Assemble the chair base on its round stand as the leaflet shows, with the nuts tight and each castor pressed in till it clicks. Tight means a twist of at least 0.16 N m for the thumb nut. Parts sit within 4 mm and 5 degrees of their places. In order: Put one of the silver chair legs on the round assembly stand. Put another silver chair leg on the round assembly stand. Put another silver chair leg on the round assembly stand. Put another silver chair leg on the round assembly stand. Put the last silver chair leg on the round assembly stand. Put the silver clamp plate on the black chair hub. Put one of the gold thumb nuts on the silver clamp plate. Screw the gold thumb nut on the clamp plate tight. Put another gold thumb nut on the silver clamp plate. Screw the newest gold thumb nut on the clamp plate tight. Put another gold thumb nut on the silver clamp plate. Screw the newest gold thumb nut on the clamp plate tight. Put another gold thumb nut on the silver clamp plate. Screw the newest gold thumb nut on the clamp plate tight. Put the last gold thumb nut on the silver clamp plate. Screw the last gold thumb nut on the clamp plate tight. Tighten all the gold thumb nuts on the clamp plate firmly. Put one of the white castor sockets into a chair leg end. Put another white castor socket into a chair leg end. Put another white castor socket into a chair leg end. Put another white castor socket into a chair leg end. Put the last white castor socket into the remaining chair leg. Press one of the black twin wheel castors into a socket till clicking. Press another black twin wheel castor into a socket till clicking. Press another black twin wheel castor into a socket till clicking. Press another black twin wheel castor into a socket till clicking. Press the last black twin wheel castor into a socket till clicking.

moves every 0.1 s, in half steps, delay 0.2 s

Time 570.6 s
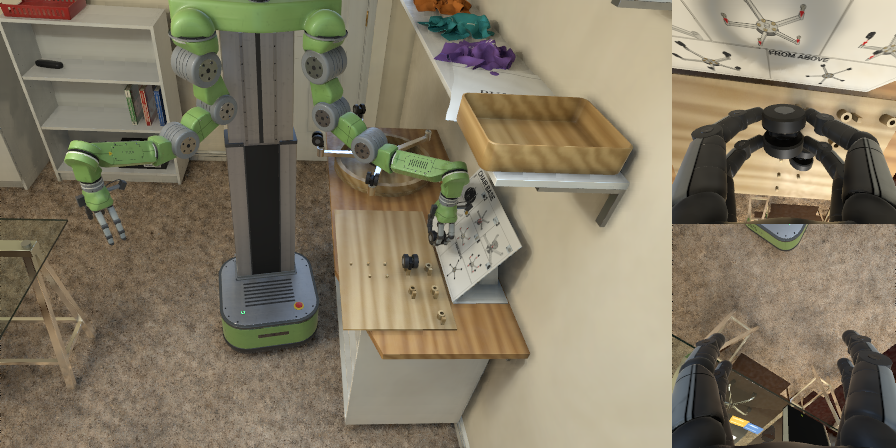C540 R340746526500600500568500426126t518426647i518574647m482574647r482426647e388701583 L608759556500600499521499402042t519529646i518470646m482470646r482529646e542703597

L530484618501472501500
L530482618501470501500
L530484618503472500500
L532484618501472499500
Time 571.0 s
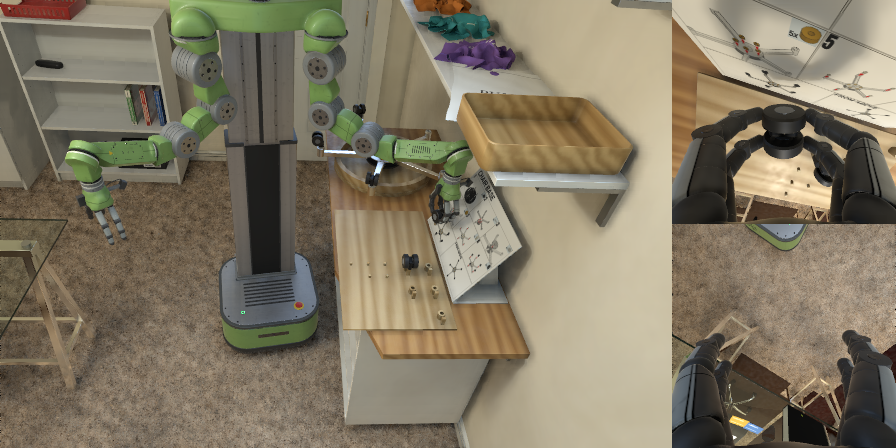C540 R340746526500600500568500426126t518426647i518574647m482574647r482426647e388701583 L613756579500600499538499408042t519529646i518470646m482470646r482529646e542703607

L532482618500472500500
L531482617501472501500
L531482617503472500500
L531482617501472499500
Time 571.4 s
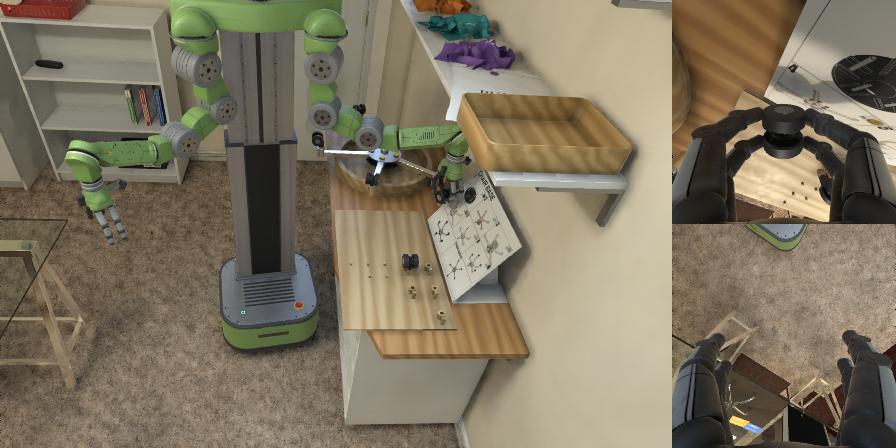C540 R340746526500600500568500426126t518426647i518574647m482574647r482426647e388701583 L620753604500600499557499418042t519529646i518470646m482470646r482529646e546701617

L530482616500474500500
L528484617501474501500
L528486614501476499500t500469487i500545477
L525490609501478499500m500545477r500456478
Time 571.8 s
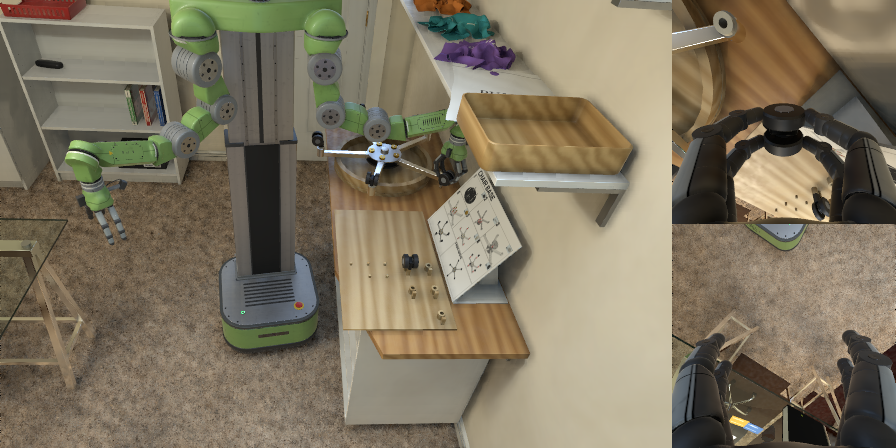C540 R340746526500600500568500426126t518426647i518574647m482574647r482426647e388701583 L627749629499600499573500431041t519528645i518471646m482471646r482528646e553697626

L519498589501482499500t500470488i500544478m500545478r500457479
L513512558501488499500m500544478
L506518528501492499500
L500510511
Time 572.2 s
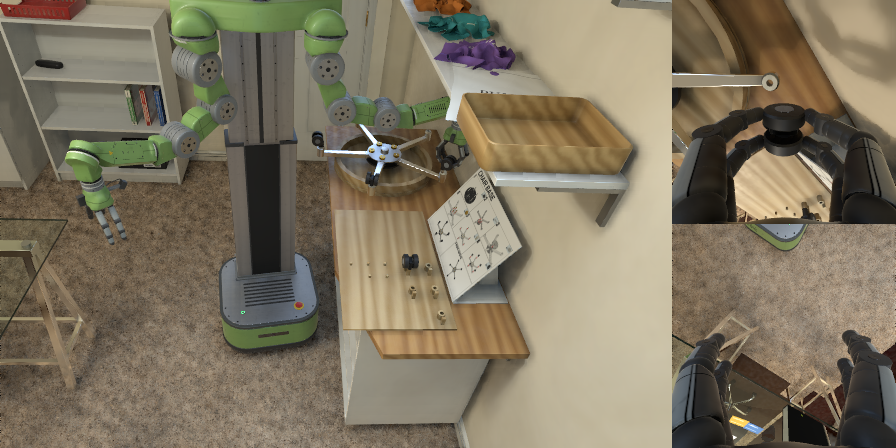C540 R340746526500600500568500426126t518426647i518574647m482574647r482426647e388701583 L633749651500600499582500443041t519528645i518471646m482471646r482529646e559694635

Lt500471489i500543479m500543479r500458480
hold
hold
hold
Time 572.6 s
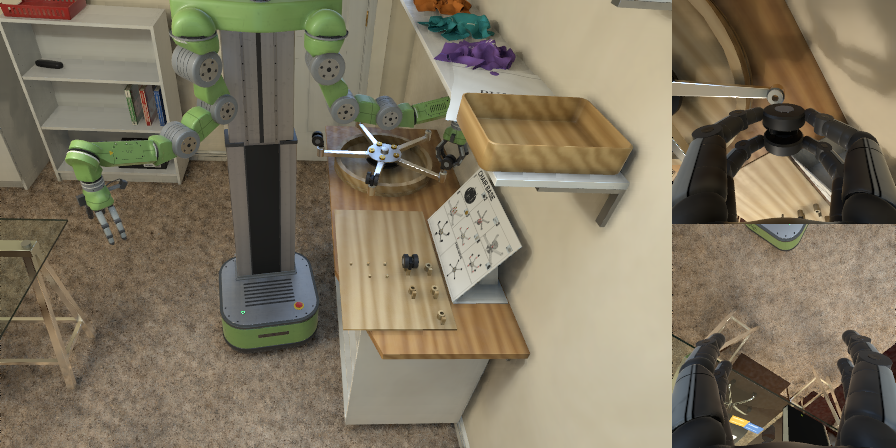C540 R340746526500600500568500426126t518426647i518574647m482574647r482426647e388701583 L633751653500600500584500445041t519528645i518471646m482471646r482529646e559694635

hold
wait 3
L496498499
hold
hold
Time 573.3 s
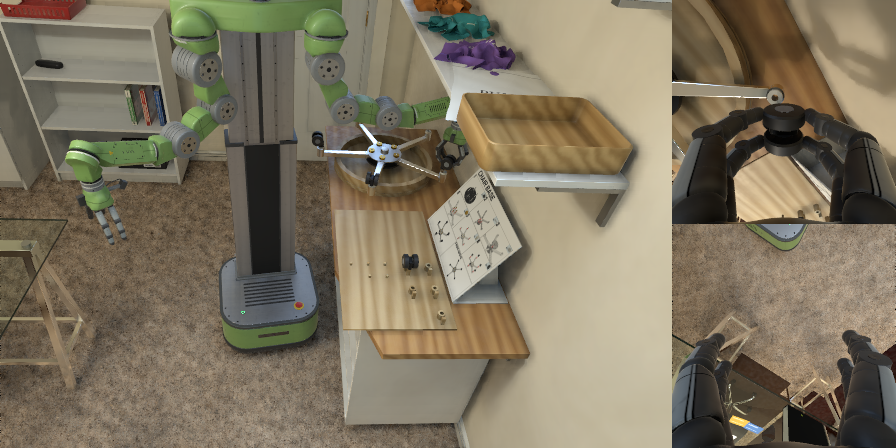C540 R340746526500600500568500426126t518426647i518574647m482574647r482426647e388701583 L633751653500600500584500445041t519528645i518471646m482471646r482529646e558695635

L499496501
L503500508500502500500
L513508521500506500500
L516510524
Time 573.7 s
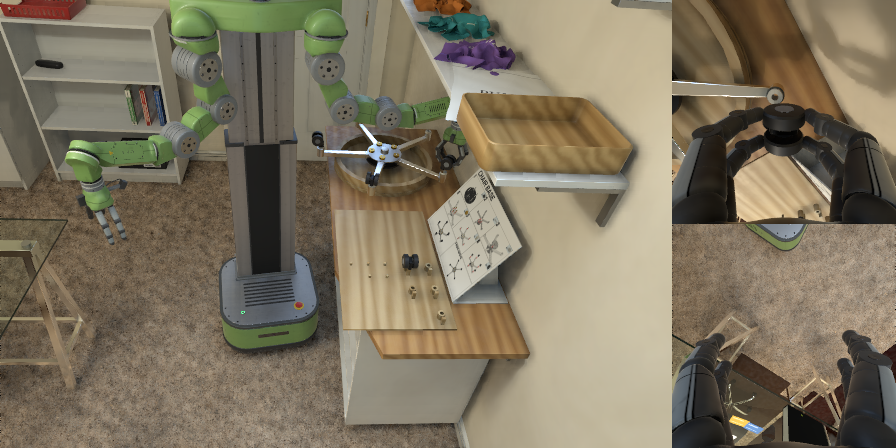C540 R340746526500600500568500426126t518426647i518574647m482574647r482426647e388701583 L634751653500600500583500445041t519528645i518471646m482471646r482529646e559694636

L509504514
hold
hold
L496502501
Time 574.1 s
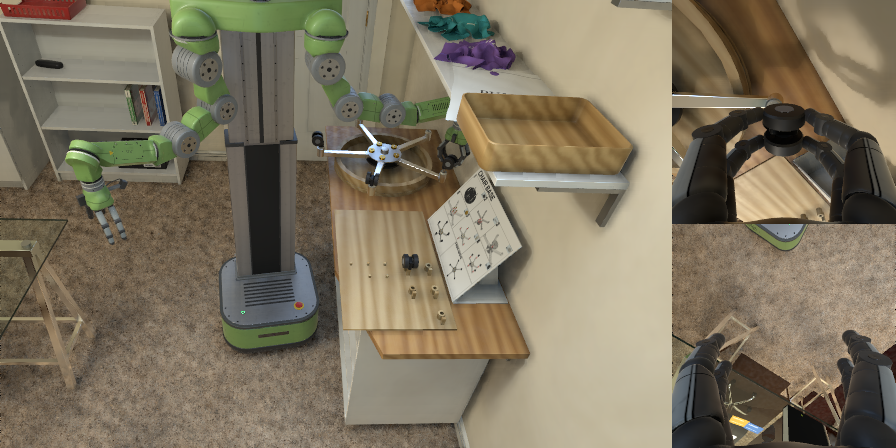C540 R340746526500600500568500426126t518426647i518574647m482574647r482426647e388701583 L636753656500600500582500443041t519528645i518471646m482471646r482529646e562693637

L496506501
L496512501
L497516500
L496516501
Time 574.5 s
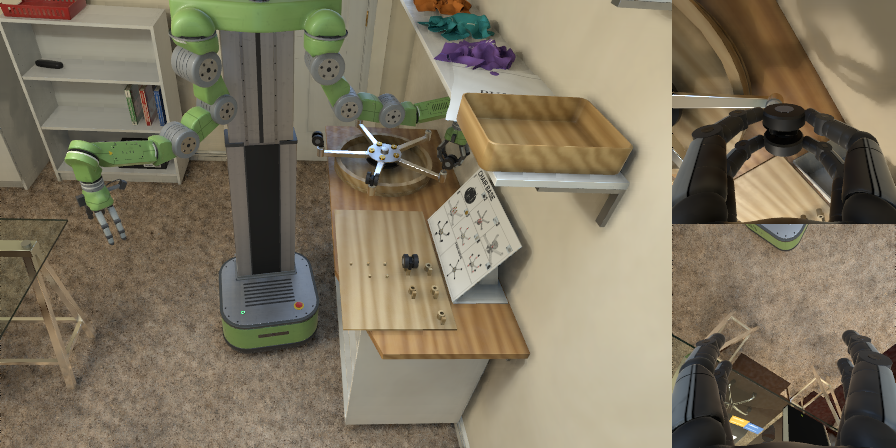C540 R340746526500600500568500426126t518426647i518574647m482574647r482426647e388701583 L636753656500600500582500443041t519528646i518471646m482471646r482529646e561693637

L496516501t500470488i499543478m499544479r499457479
hold
hold
L496500499i499544478m499544478r499456478
L493486496
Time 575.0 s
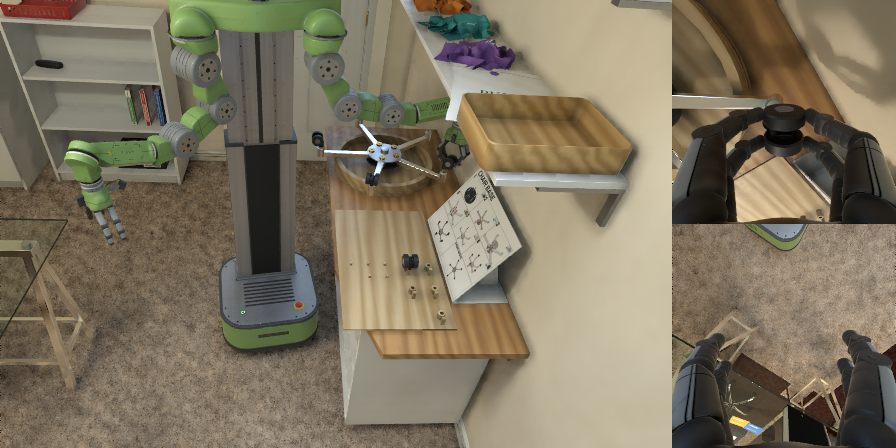C540 R340746526500600500568500426126t518426647i518574647m482574647r482426647e388701583 L636753656500600500582500443041t519529646i518471645m482471646r482529646e562693637

L489482486
L481486476
L483492480
L491494492
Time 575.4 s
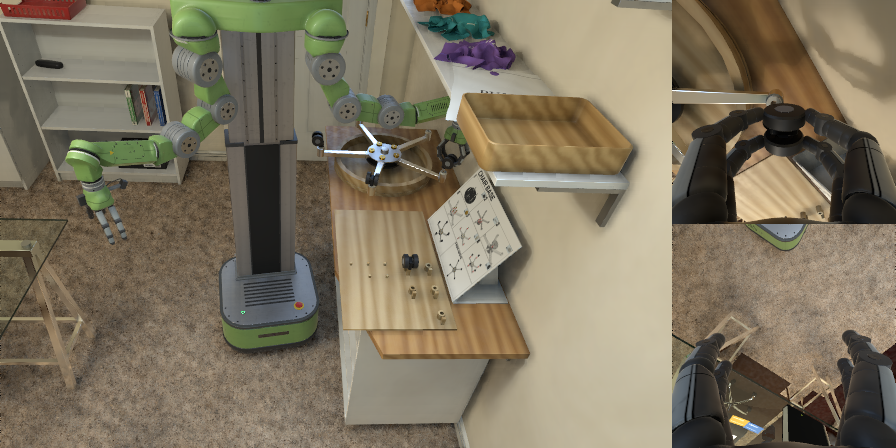C540 R340746526500600500568500426126t518426647i518574647m482574647r482426647e388701583 L634751654500600500582500443041t519529646i518471645m482471646r482529646e559694636

hold
hold
hold
hold
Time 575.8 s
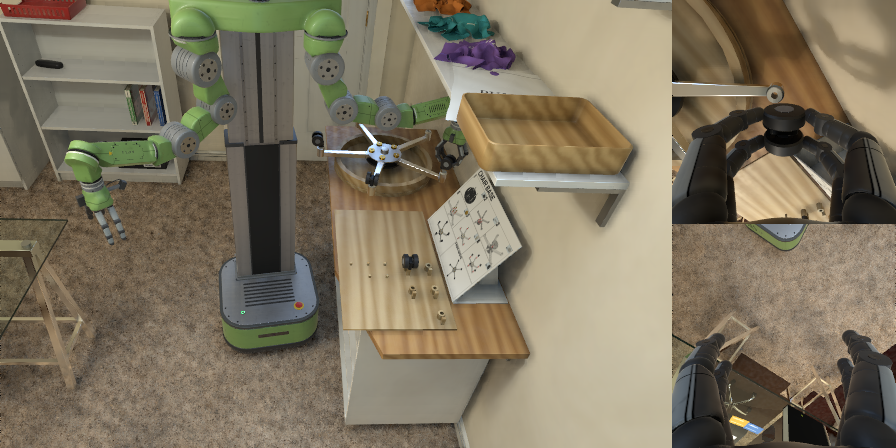C540 R340746526500600500568500426126t518426647i518574647m482574647r482426647e388701583 L633751652500600500582500443041t519529646i518471645m482471646r482529646e558694635

L504500510
L510504518
L513506521
L510508518
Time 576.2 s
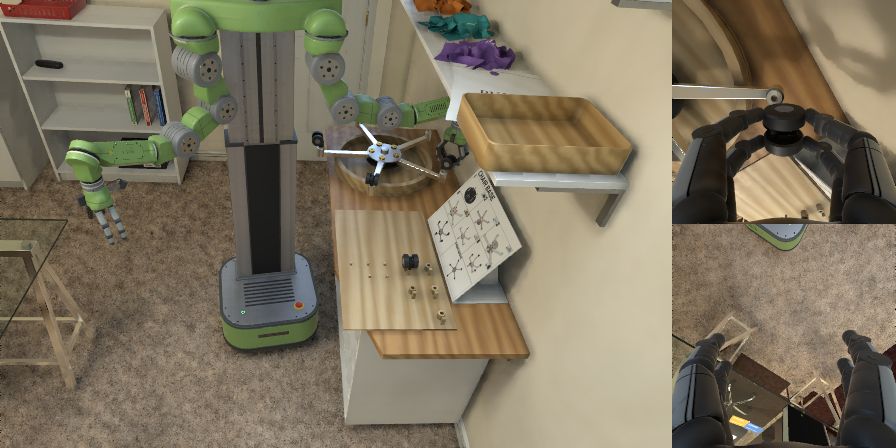C540 R340746526500600500568500426126t518426647i518574647m482574647r482426647e388701583 L634751654500600500582500443041t519529646i518471645m482471646r482529646e560693636

L506506511
hold
L497498503501498499500
hold
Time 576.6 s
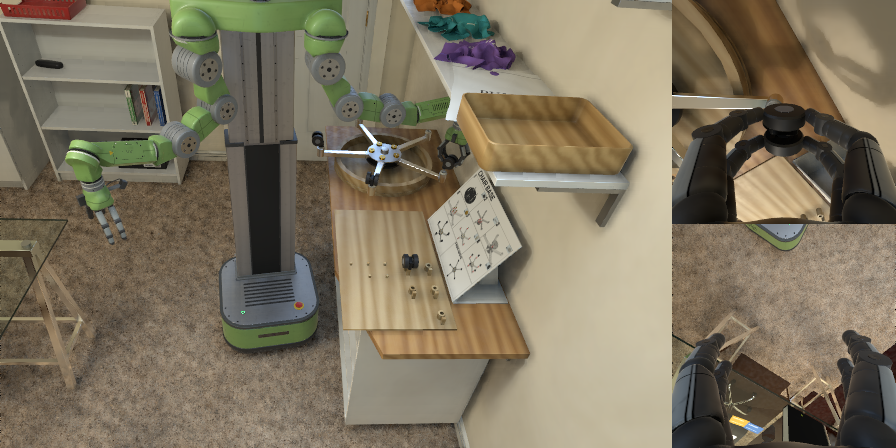C540 R340746526500600500568500426126t518426647i518574647m482574647r482426647e388701583 L636753657500600500582500443041t519529646i518471645m482471646r482529646e562692637

hold
hold
L499502501
L499506501
L499508501
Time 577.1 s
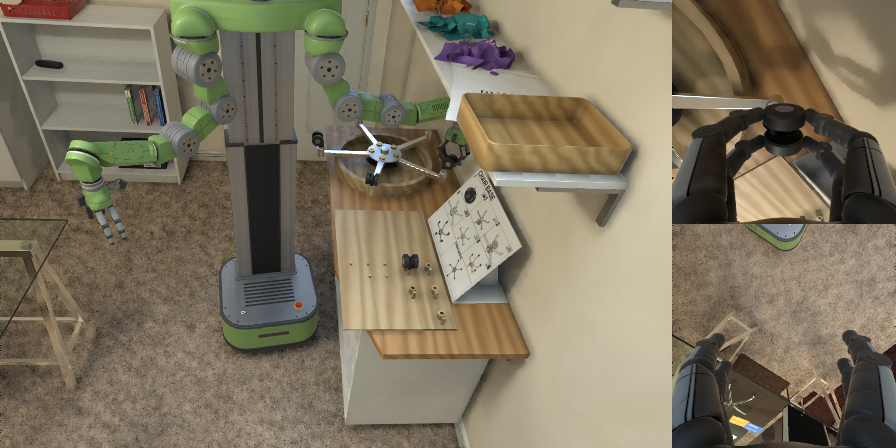C540 R340746526500600500568500426126t518426647i518574647m482574647r482426647e388701583 L636753657500600500583500444041t519529646i518471645m482471646r482529646e562693637

L499508501
L497504500
L497500500
hold
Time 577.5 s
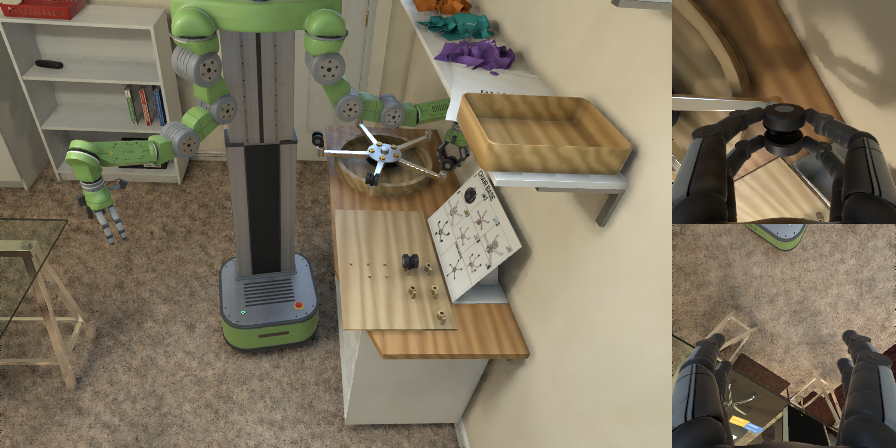C540 R340746526500600500568500426126t518426647i518574647m482574647r482426647e388701583 L636756657500600500583500444041t519529646i518471645m482471646r482529646e562693637

hold
L497510500
L497522500
L499524501
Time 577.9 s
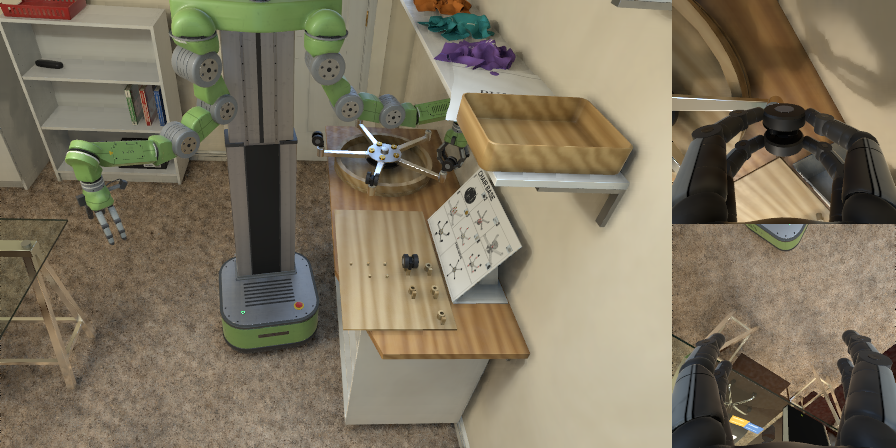C540 R340746526500600500568500426126t518426647i518574647m482574647r482426647e388701583 L636757657500600500583500444041t519529646i518471645m482471646r482529646e562694637

L497524500
L494532500
L496538501
L497540500t500468487m500545478r500455478
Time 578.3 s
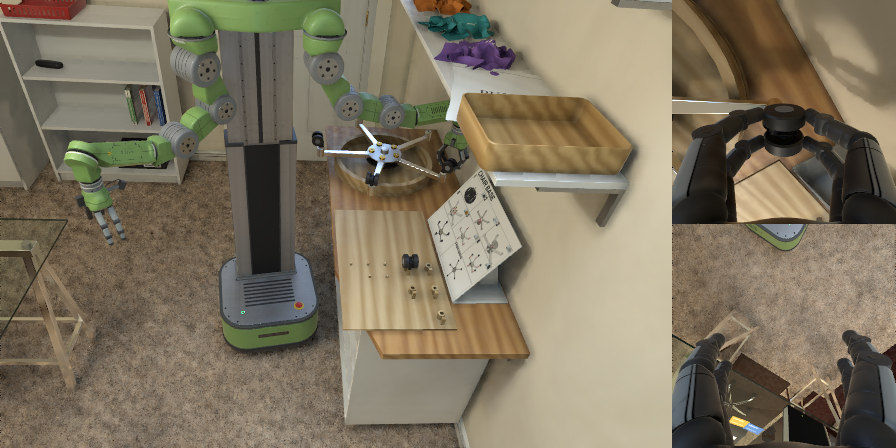C540 R339747526500600500568500426126t518426647i518574647m482574647r482426647e388701583 L637758657501600501583499444041t519529646i518472645m482471645r482529646e562694637

hold
hold
hold
L497528500
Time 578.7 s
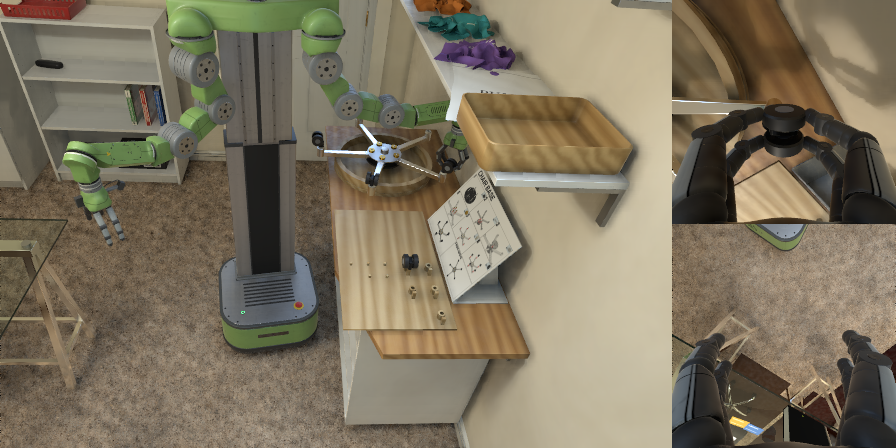C540 R339747526500600500568500426126t518426647i518574647m482574647r482426647e388701583 L637758657502600501583499444041t519529646i518471645m482471645r482529645e563694637

L497518500
L499510501
L499504501
L499500501
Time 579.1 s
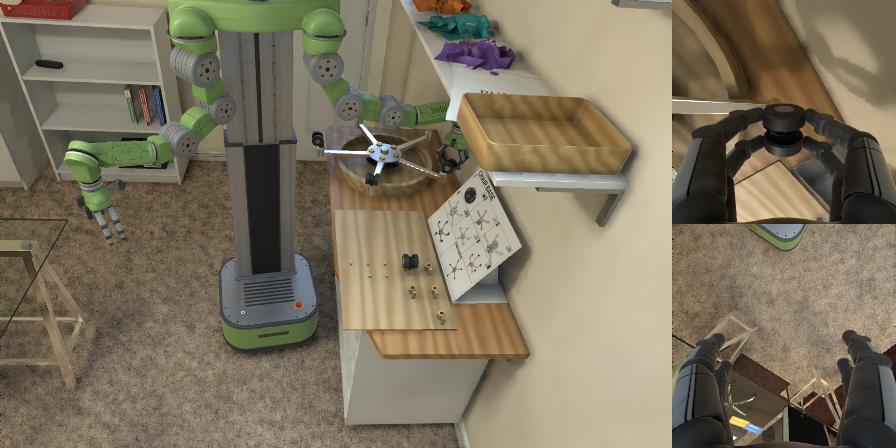C540 R340746526500600500568500426126t518426647i518574647m482574647r482426647e388701583 L637758657500600501583500444041t519529646i518471645m482471645r482529646e562694637

L500500503
L501500504
L503500506
Lt500469487i500544479m500544478r500456478
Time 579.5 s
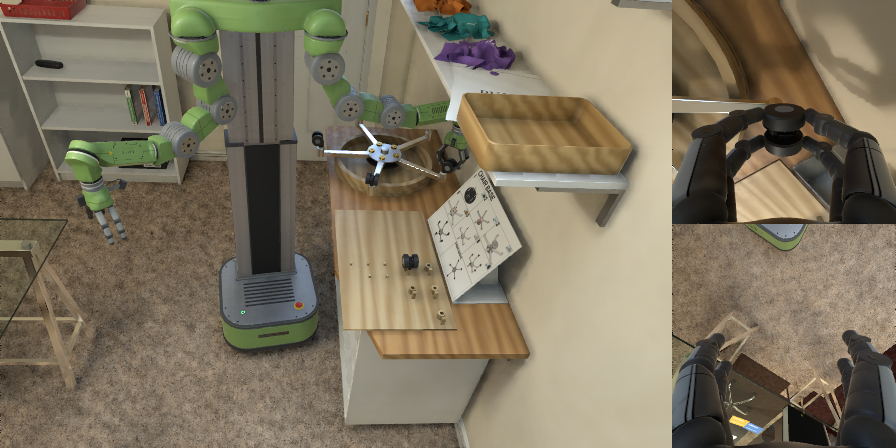C540 R340746526500600500568500426126t518426647i518574647m482574647r482426647e388701583 L637758657500600500583500444041t519528646i518471645m482471646r482529646e562694638

L504500507
hold
hold
hold
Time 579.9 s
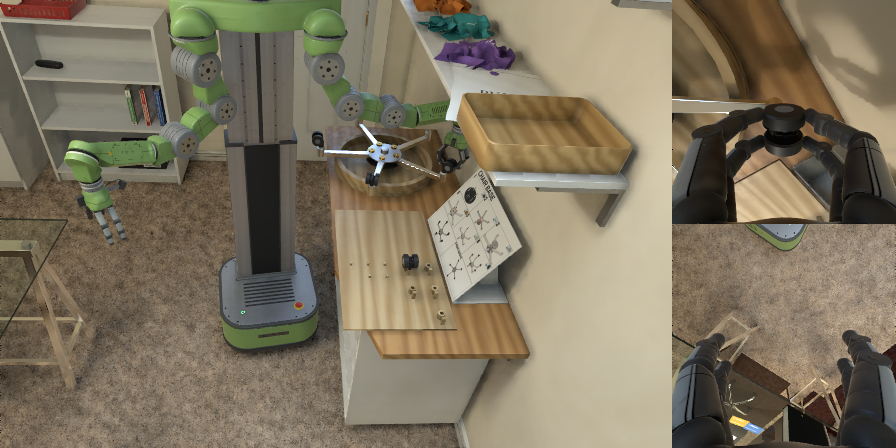C540 R340746526500600500568500426126t518426647i518574647m482574647r482426647e388701583 L637758657500600500583500444041t519528645i518471645m482471646r482529646e562694638

L501500507
L503500508
L504500510
L504500510
hold
L506500511
hold
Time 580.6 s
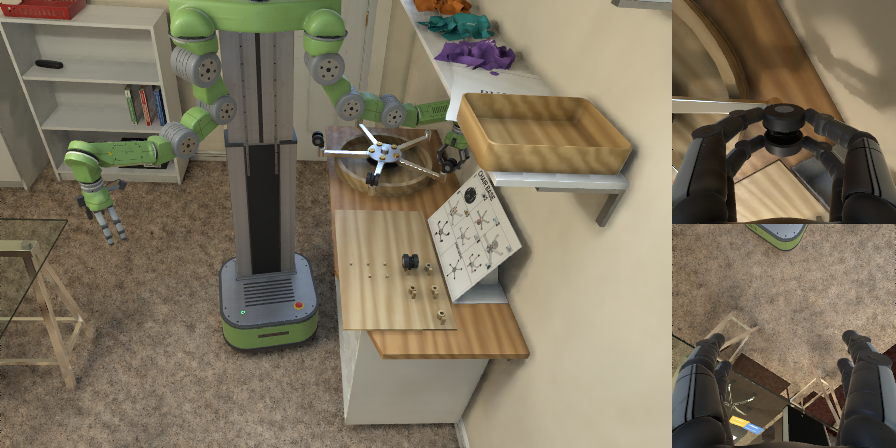C540 R340746526500600500568500426126t518426647i518574647m482574647r482426647e388701583 L637758657500600500583500444041t519528645i518471645m482471646r482529646e563693638

hold
L501500507500502500500
hold
hold
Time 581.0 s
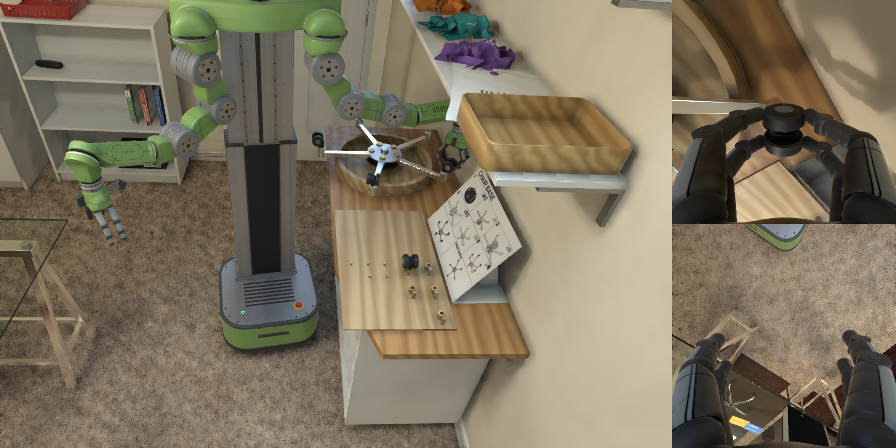C540 R340746526500600500568500426126t518426647i518574647m482574647r482426647e388701583 L637758658500600500583500444041t519528645i518471645m482471646r482529646e563693638

L503500506
L501500504
L500500503
L499500501
hold
L499500501
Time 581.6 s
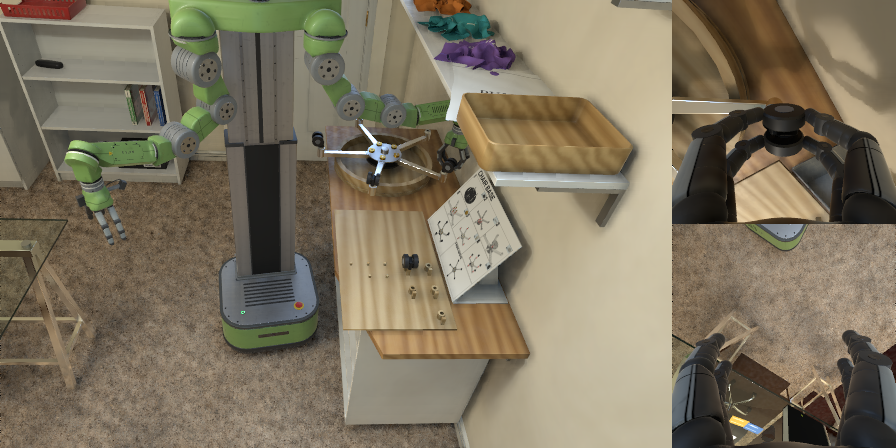C540 R340746526500600500568500426126t518426647i518574647m482574647r482426647e388701583 L637758658500600500583500444041t519528645i518471645m482471646r482529646e563694638

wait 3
Lt500484495i500524492m500524492r500476492
Lt499500500i500501500m500501500r500499500
Lt500501500i500499500m500499500r500501500
Lt500501500i500499500m500499500r500501500
Lt500502500i500499500m500499500r500501500
Lt500502500i500499500m500498500r500502500
Lt500508500i500493500m500492500r500508500
Lt500507501i500492501r500509501
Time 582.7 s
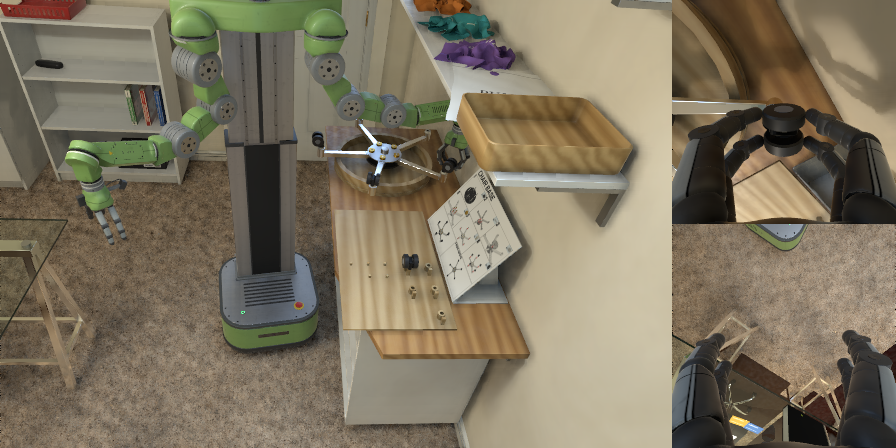C540 R340746526500600500568500426126t518426647i518574647m482574647r482426647e388701583 L637758658500600500583500444048t519532646i518468646m482468646r482532646e563693638

Li500494501r500506501
Lr500502500
L497496500m500499501
hold
hold
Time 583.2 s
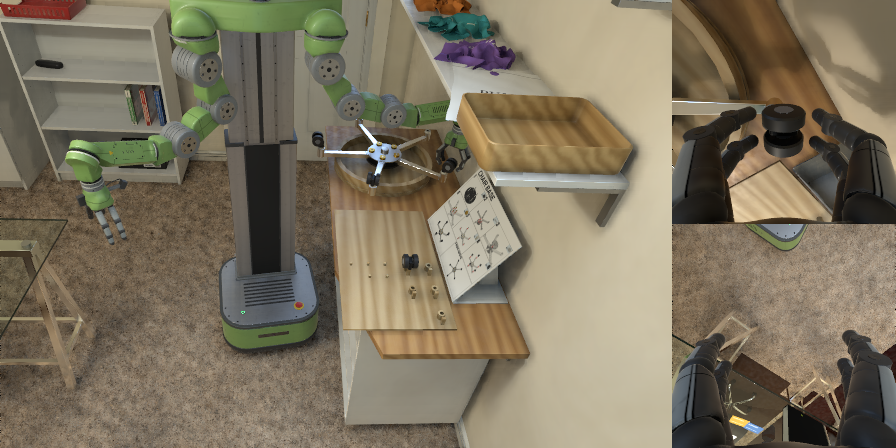C540 R340746526500600500568500426126t518426647i518574647m482574647r482426647e388701583 L637758658500600500582500443062t519539647i518461647m482461646r482539647e563693638

L499496501
L499494501
hold
L497484500
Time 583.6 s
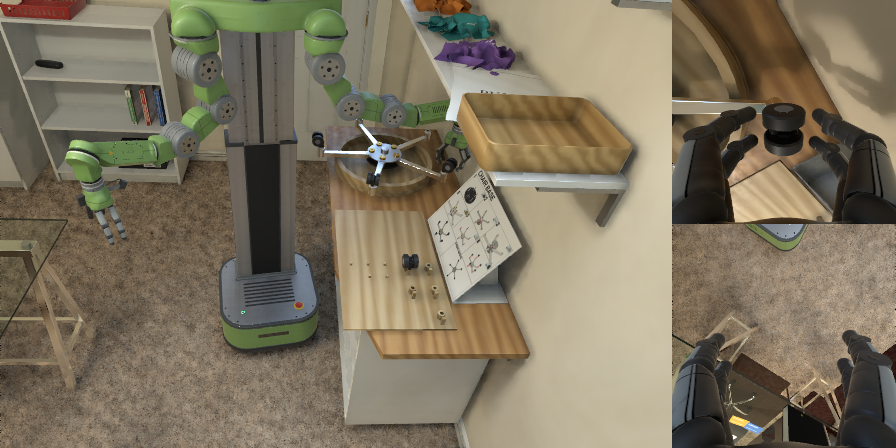C540 R340746526500600500568500426126t518426647i518574647m482574647r482426647e388701583 L637757658500600500582500443062t519539647i518461647m482461647r482539646e563693638

L497464500
L493454487500502500500
L484454465500506500500
L474468435500512500500
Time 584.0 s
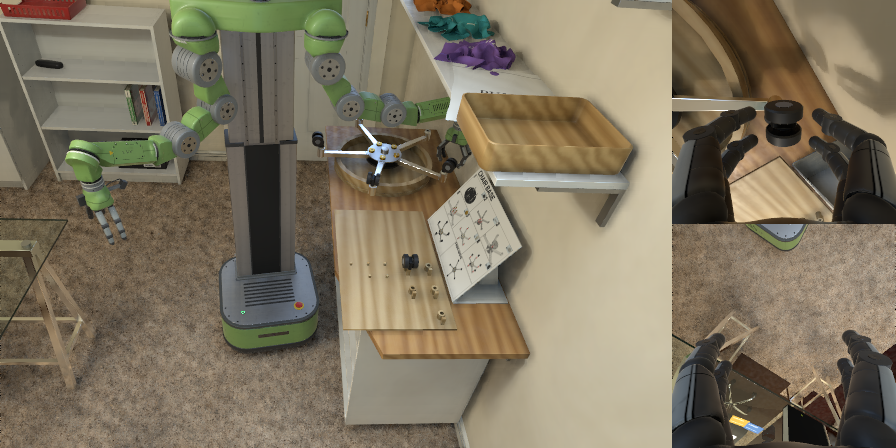C540 R340746526500600500568500426126t518426647i518574647m482574647r482426647e388701583 L637751657500600500582500443062t519539647i518461647m482461647r482539646e562692637

L465488407499516501500
L458504392500520503500
L455508389500522503500
L455510389499522501500
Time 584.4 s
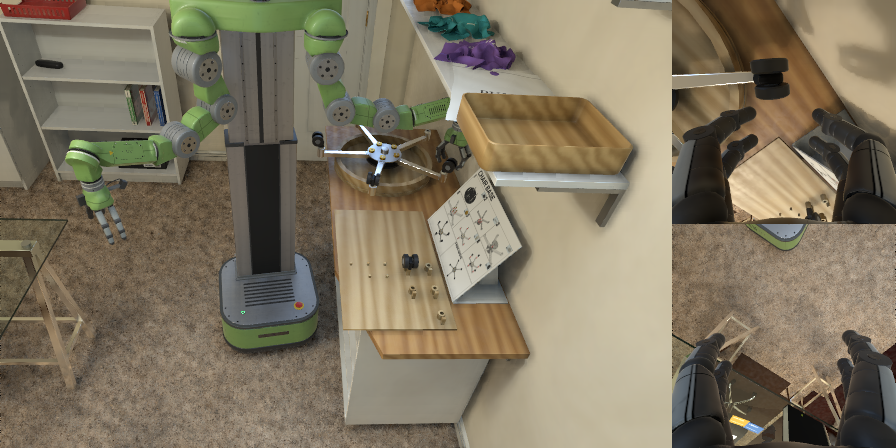C540 R340746526500600500568500426126t518426647i518574647m482574647r482426647e388701583 L630748639501600501575500434062t519539647i518461647m482461647r482539646e554696628

L453510390499522501500
L451508390499522501500
L449508392499522501500
L449510392499524501500
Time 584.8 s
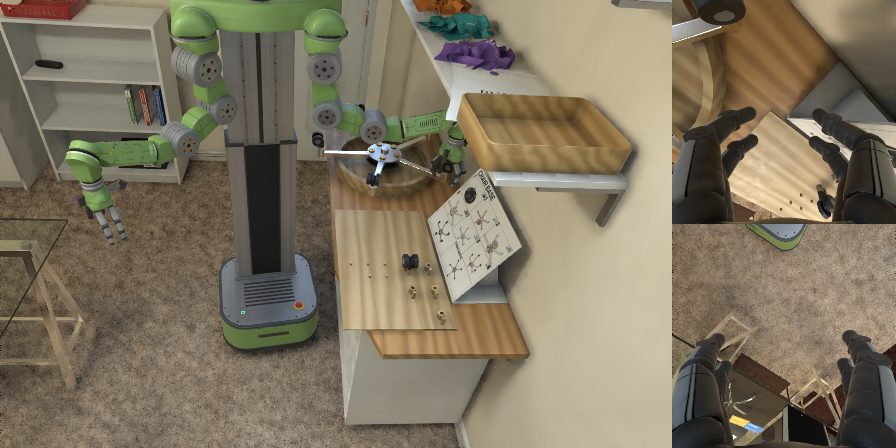C540 R340746526500600500568500426126t518426647i518574647m482574647r482426647e388701583 L620750614501600501563500422062t519539647i518461647m482461647r482539646e544701619

L448510393499524501500
L448510396499524501500
L448510396499526501500
L446510395499526501500
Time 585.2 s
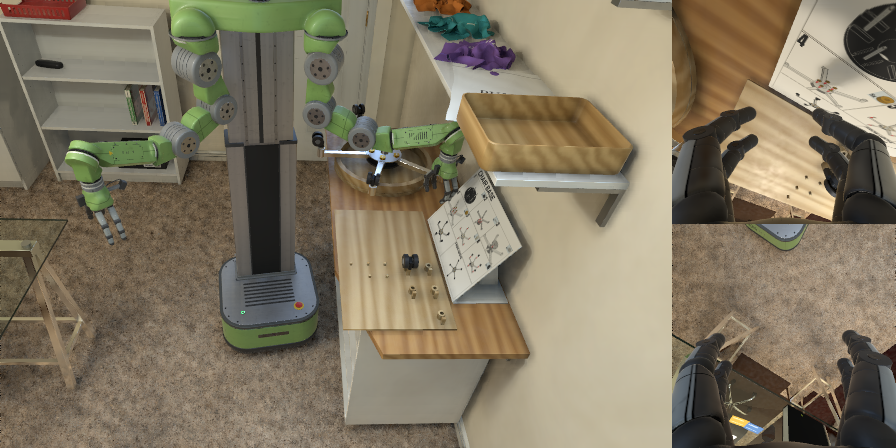C540 R340746526500600500568500426126t518426647i518574647m482574647r482426647e388701583 L609752590500600501548500412062t519539647i518461647m482461647r482539646e537704611

L446510395499526501500
L448510396499526501500
L449510395497526500500
L448510396497524500500
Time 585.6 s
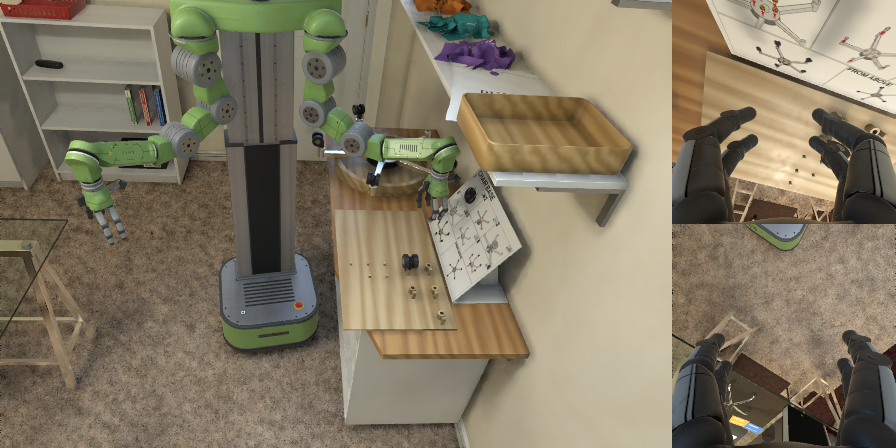C540 R340746526500600500568500426126t518426647i518574647m482574647r482426647e388701583 L598754567500600501530501405062t519539647i518461647m482461647r482539646e532706604

L448510396497524500500
L451512402497524500500
L455520411499522501500
L465530433499516501500
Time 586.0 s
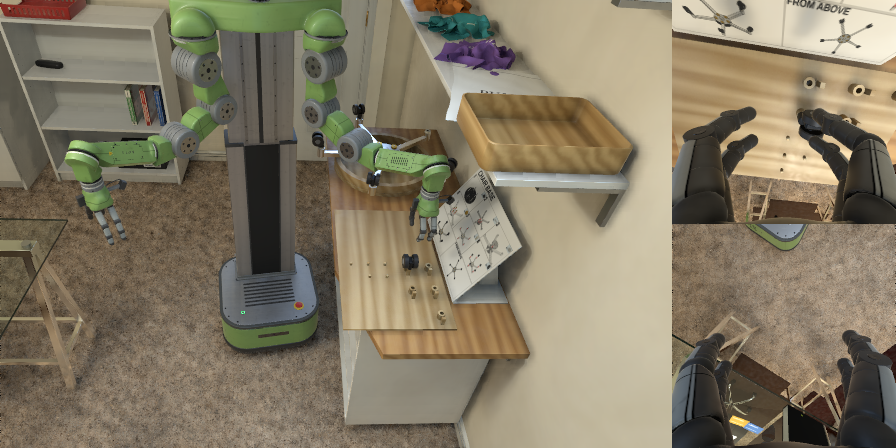C540 R340746526500600500568500426126t518426647i518574647m482574647r482426647e388701583 L586758541500600501509501400062t519539647i518461647m482461647r482539646e530706595

L481538462497508500500
L493532485497504500500
L499516499
L500504503499500499500
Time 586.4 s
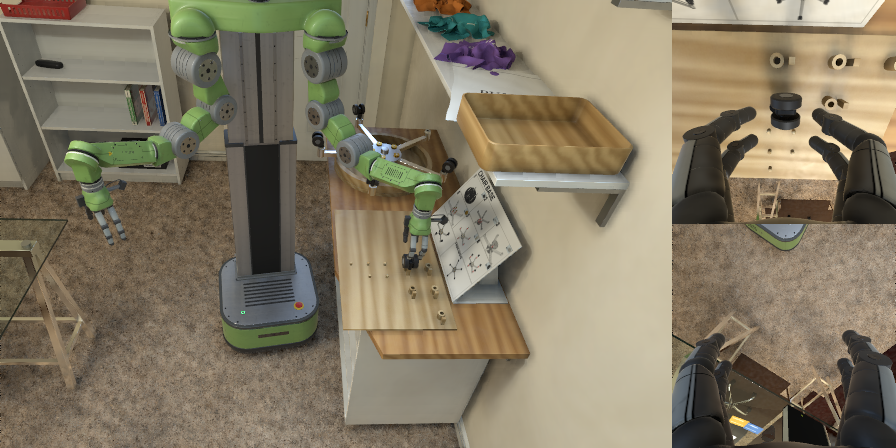C540 R340746526500600500568500426126t518426647i518574647m482574647r482426647e388701583 L582764533500600501503501400062t519539647i518461647m482461647r482539646e530707590

hold
hold
hold
hold
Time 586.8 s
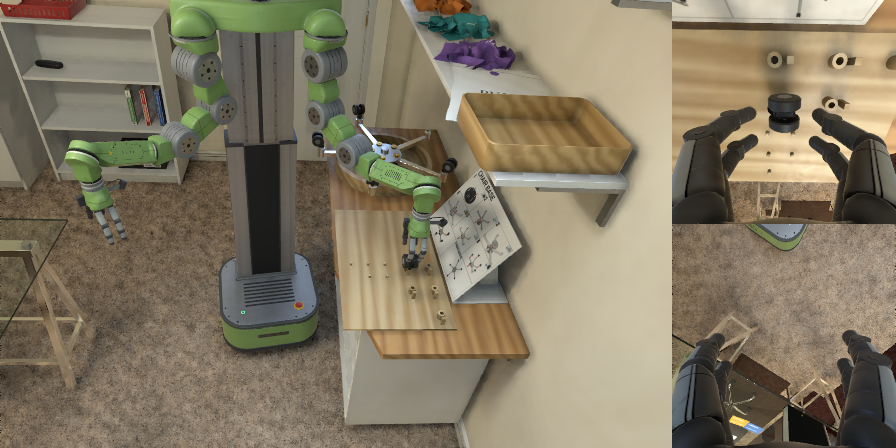C540 R340746526500600500568500426126t518426647i518574647m482574647r482426647e388701583 L582765533500600500503500400062t519539647i518461647m482461647r482539646e530708590

hold
L503500503
hold
L500498503
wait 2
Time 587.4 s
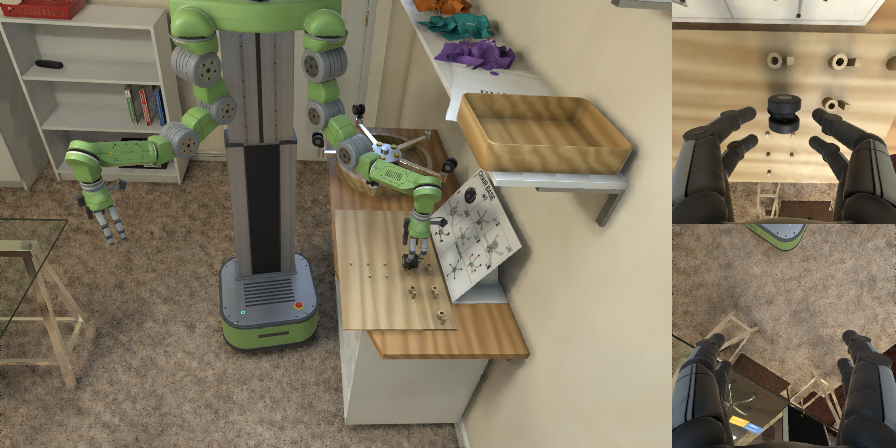C540 R340746526500600500568500426126t518426647i518574647m482574647r482426647e388701583 L582765534500600500503500400062t519539647i518461647m482461647r482539646e530708590

L501516501
L503532503
L503538503
L501538501
L499532501
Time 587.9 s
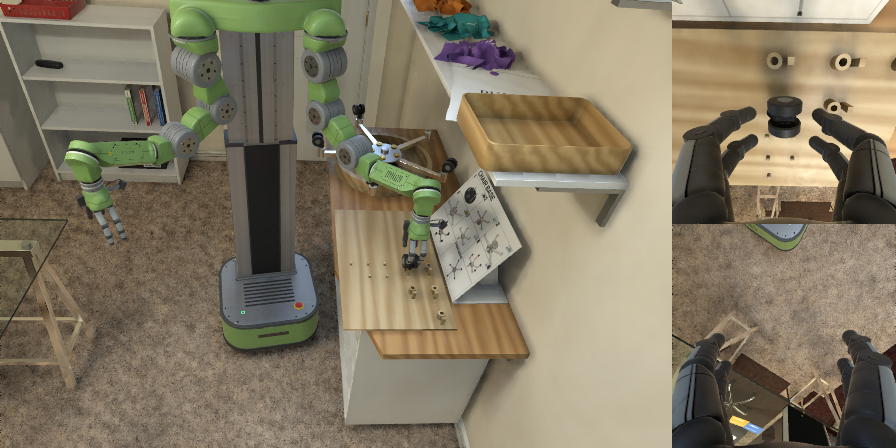C540 R340746526500600500568500426126t518426647i518574647m482574647r482426647e388701583 L582770534500600500503500400062t519539647i518461647m482461647r482539646e530709590

L499522501497498500500
L499512501
hold
hold
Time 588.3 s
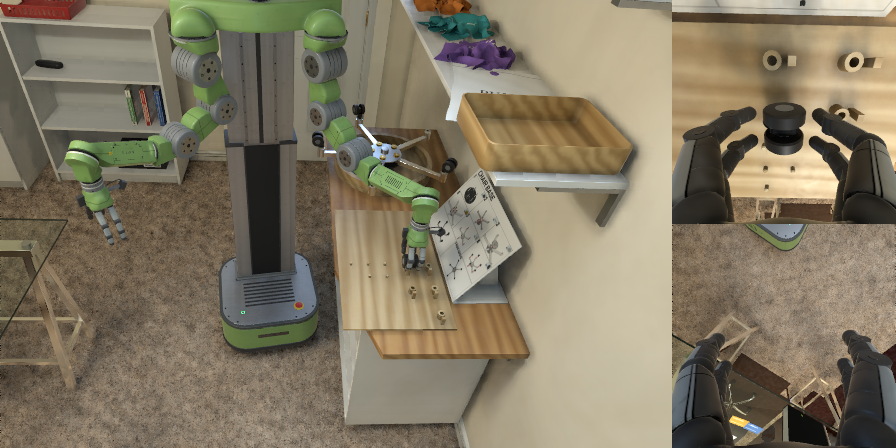C540 R340746526500600500568500426126t518426647i518574647m482574647r482426647e388701583 L582776534500600500504500400062t519539647i518461647m482461647r482539646e530711590

Lt500497500i500503500m500503500r500497500
Lt500492500i500508500m500508500r500492500
Lt500495500i500505500m500505500r500496500
Lt500488497i500517496m500517496r500483497
Lt500498500i500502500m500502500r500498500
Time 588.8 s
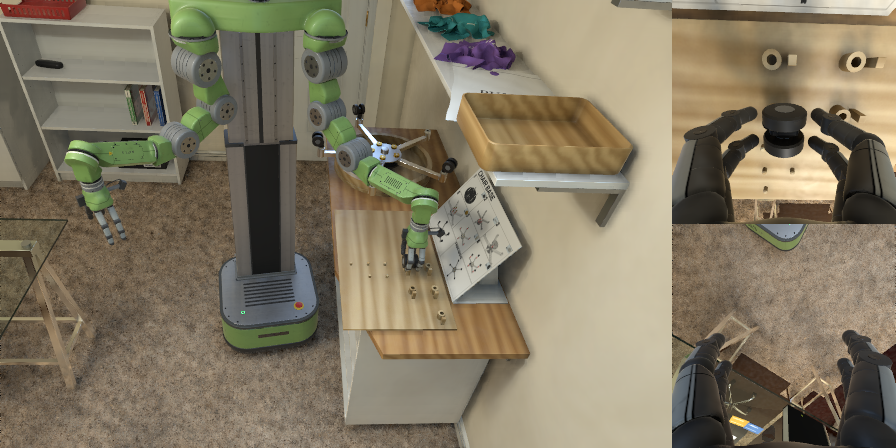C540 R340746526500600500568500426126t518426647i518574647m482574647r482426647e388701583 L582777533500600500504500400053t519534647i518465647m482465647r482535646e530711590

Lt500501500
Lt500483496i500524494m500524494r500477494
Lt500467487i500546478m500546478r500455479
Lt500457478i500556464m500557464r500444465
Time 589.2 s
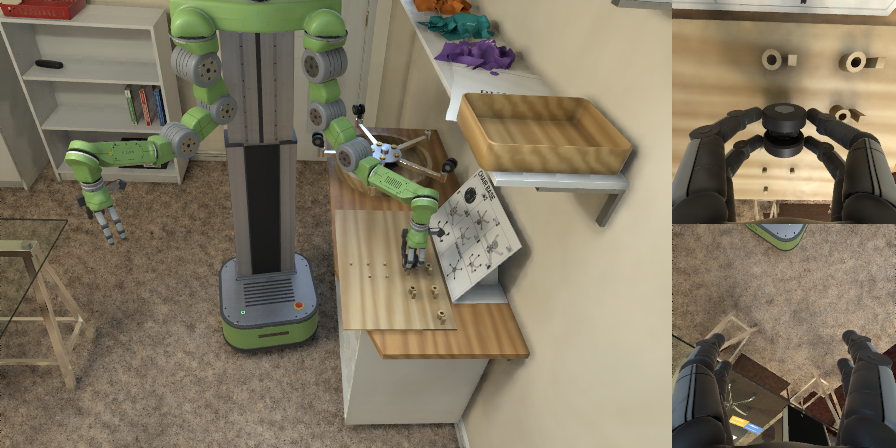C540 R340746526500600500568500426126t518426647i518574647m482574647r482426647e388701583 L582776533500600499504500400048t519532646i518468647m482468647r482532646e530711590

Lt500460480i500554467m500554467r500446468
Lt500462482i500551470m500551470r500449471
Lt500465484i500549473m500550473r500451474
L500496503t500466485i500548474m500548474r500453475
L500480503i500547475m500547475r500454476
L501460501t500467486i500547476
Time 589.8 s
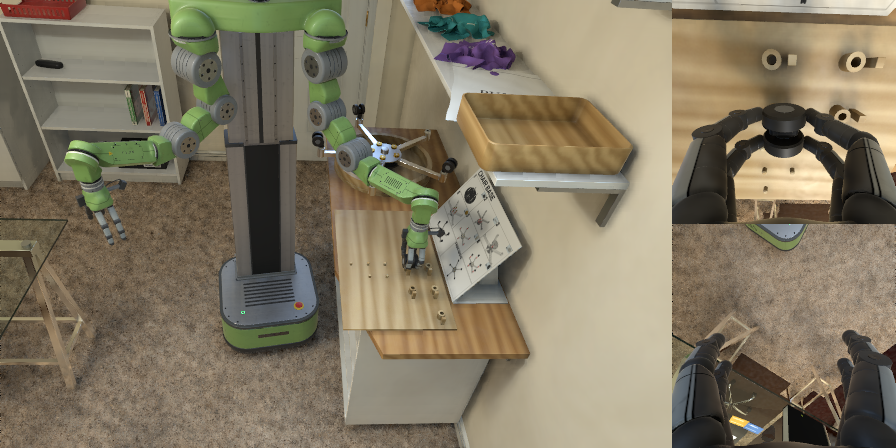C540 R340746526500600500568500426126t518426647i518574647m482574647r482426647e388701583 L582776534500600500504500400042t519529646i518471646m482471646r482529646e530711591

L500442500m500547476r500454477
L499432501i500546476r500455477
L499438501m500546476
L500452503t500468486
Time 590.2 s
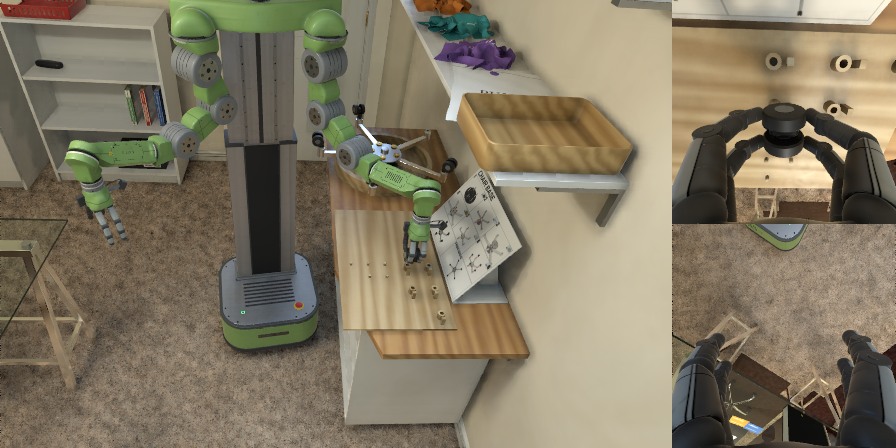C540 R340746526500600500568500426126t518426647i518574647m482574647r482426647e388701583 L583765534500600499504499400042t519529646i518471646m482471646r482529646e530708591

L500474503
hold
L500496500
hold
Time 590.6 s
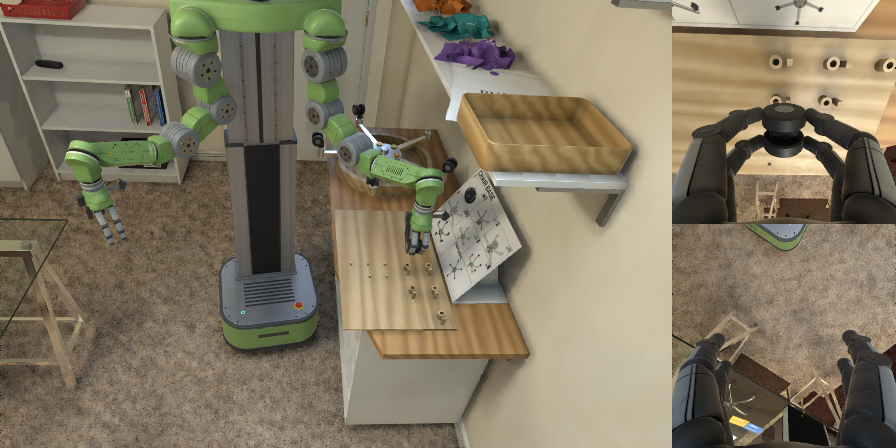C540 R340746526500600500568500426126t518426647i518574647m482574647r482426647e388701583 L583759534500600499504499400042t519529646i518471646m482471646r482529646e530706590

hold
B495501500
B487502500
B477504500
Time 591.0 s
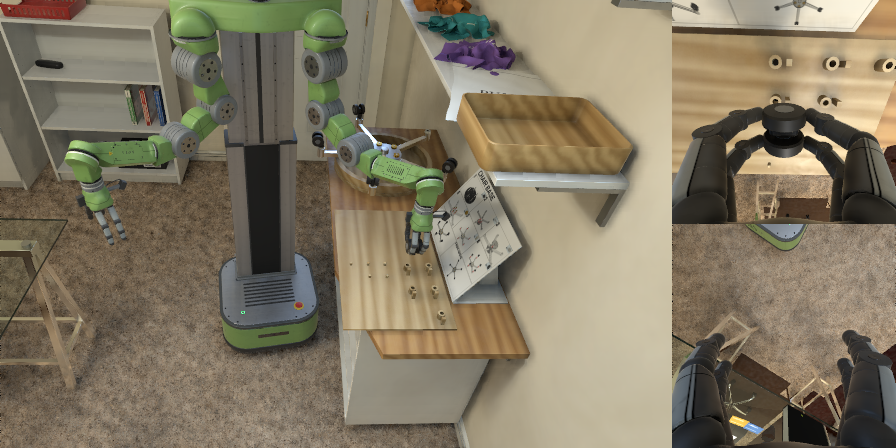C540 R340746526500600501568500426126t518426647i518574647m482574647r482426647e388701584 L583759534500600500504500400042t519529646i518471646m482471646r482529646e531706591

B468505500
B460507500
B453508500
B446509500
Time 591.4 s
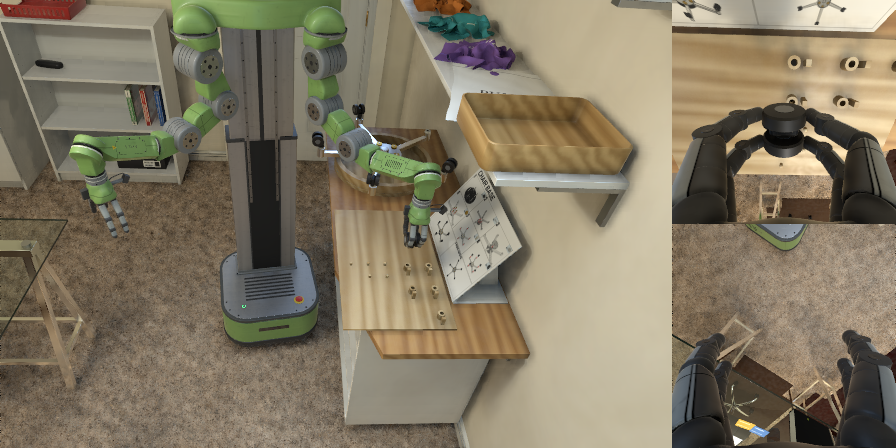C540 R339746540500600500568500426126t518426647i518574647m482574647r482426647e388701597 L582759547500600500504500400042t519529646i518471646m482471646r482529646e530706604

B441510500
B437511500
B434511500
B433512500
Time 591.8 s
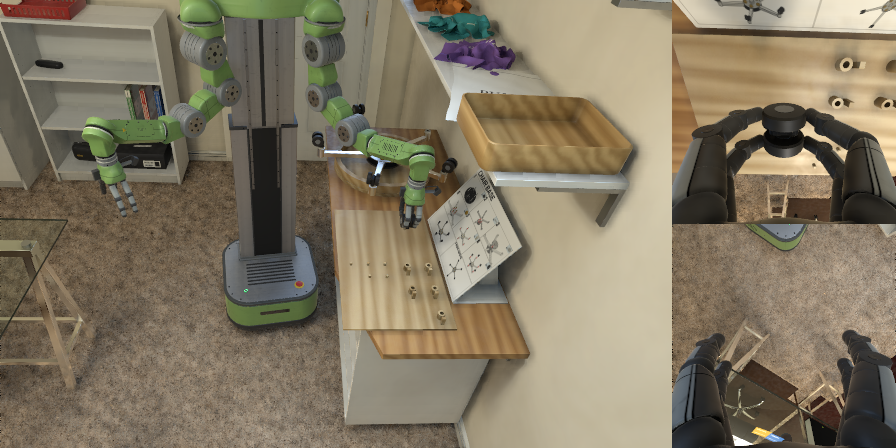C540 R339746565500600501568500426126t518426647i518574647m482574647r482426647e387701623 L581759573500600500504500400042t519529646i518471646m482471646r482529646e529706630

B433512500
B434511500
B436510500
B440510500
